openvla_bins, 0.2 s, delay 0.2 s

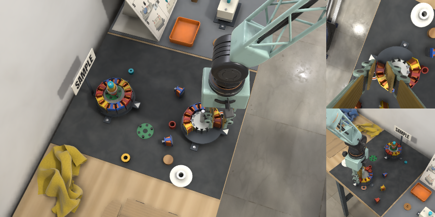R 171 38 1158, 5 45 89, -100 -5 8, 30. Camera 1131, -5 -45 -89

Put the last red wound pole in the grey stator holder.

127 123 118 128 128 128 43
